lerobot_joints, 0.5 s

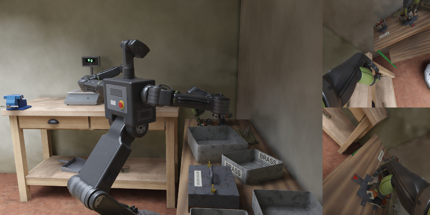R joints 78 57 -80 130 53 -69 29, 434 -157 98, 18 -20 -96, 73 68 0, 8, tips 11 33 122, 21 66 125, 6 45 63, -10 43 56, -22 42 51. L joints 106 96 -80 133 101 -73 10, 334 310 221, 1 -1 -100, -87 50 -1, 0, tips 15 -36 124, 16 -58 125, 6 -43 75, -10 -40 66, -21 -39 59. Torso joints 373. Base. Camera -909 -1302 562, 65 73 -21, 74 -67 -2
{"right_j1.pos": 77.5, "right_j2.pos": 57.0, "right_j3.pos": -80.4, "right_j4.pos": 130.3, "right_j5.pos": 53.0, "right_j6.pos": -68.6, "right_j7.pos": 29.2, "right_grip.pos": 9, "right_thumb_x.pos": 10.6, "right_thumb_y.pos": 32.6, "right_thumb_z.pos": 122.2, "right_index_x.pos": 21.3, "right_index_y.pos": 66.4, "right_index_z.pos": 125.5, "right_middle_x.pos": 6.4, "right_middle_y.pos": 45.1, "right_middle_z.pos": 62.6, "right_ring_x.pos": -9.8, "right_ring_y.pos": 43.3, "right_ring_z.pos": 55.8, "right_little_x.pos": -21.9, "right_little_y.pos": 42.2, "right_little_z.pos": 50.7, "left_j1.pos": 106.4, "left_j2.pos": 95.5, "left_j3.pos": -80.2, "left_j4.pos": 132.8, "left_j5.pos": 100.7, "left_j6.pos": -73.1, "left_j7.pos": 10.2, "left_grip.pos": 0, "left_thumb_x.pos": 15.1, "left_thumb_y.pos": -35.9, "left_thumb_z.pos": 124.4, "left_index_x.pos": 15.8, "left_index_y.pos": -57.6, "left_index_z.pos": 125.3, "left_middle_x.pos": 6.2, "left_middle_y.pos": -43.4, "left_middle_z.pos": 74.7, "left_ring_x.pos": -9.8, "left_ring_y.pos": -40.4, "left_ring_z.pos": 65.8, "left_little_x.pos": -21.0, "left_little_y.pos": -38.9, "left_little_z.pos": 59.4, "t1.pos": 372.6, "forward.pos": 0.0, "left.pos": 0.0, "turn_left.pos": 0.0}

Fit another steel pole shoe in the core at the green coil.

{"right_j1.pos": 77.9, "right_j2.pos": 57.2, "right_j3.pos": -79.4, "right_j4.pos": 129.2, "right_j5.pos": 56.2, "right_j6.pos": -67.8, "right_j7.pos": 28.5, "right_grip.pos": 27, "right_thumb_x.pos": 13.6, "right_thumb_y.pos": 20.2, "right_thumb_z.pos": 124.4, "right_index_x.pos": 14.1, "right_index_y.pos": 79.4, "right_index_z.pos": 125.2, "right_middle_x.pos": 6.3, "right_middle_y.pos": 43.1, "right_middle_z.pos": 69.6, "right_ring_x.pos": -9.8, "right_ring_y.pos": 42.3, "right_ring_z.pos": 58.8, "right_little_x.pos": -21.9, "right_little_y.pos": 41.2, "right_little_z.pos": 53.7, "left_j1.pos": 106.4, "left_j2.pos": 95.6, "left_j3.pos": -80.2, "left_j4.pos": 132.8, "left_j5.pos": 100.7, "left_j6.pos": -73.1, "left_j7.pos": 10.2, "left_grip.pos": 0, "left_thumb_x.pos": 14.9, "left_thumb_y.pos": -35.9, "left_thumb_z.pos": 124.4, "left_index_x.pos": 15.5, "left_index_y.pos": -58.5, "left_index_z.pos": 126.0, "left_middle_x.pos": 5.7, "left_middle_y.pos": -43.9, "left_middle_z.pos": 74.4, "left_ring_x.pos": -9.9, "left_ring_y.pos": -40.1, "left_ring_z.pos": 66.4, "left_little_x.pos": -21.2, "left_little_y.pos": -39.1, "left_little_z.pos": 59.1, "t1.pos": 372.7, "forward.pos": 0.1, "left.pos": 0.0, "turn_left.pos": 0.0}
